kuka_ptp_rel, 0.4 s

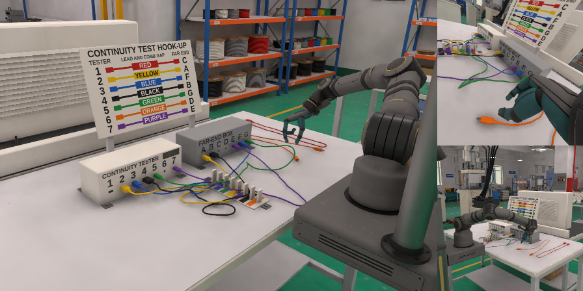R joints 80 64 56 78 -6 66 -61, 440 -218 64, -23 37 -90, 86 52 0, 11, tips 12 23 105, 13 56 105, 6 36 62. Torso joints 513. Base. Camera -205 862 525, 63 -69 -37, -73 -68 3

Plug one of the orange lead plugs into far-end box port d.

PTP_REL {A1 -3.08, A2 2.23, A3 -0.42, A4 -5.80, A5 -2.28, A6 8.07, A7 -6.12}
GRIP(11.1)
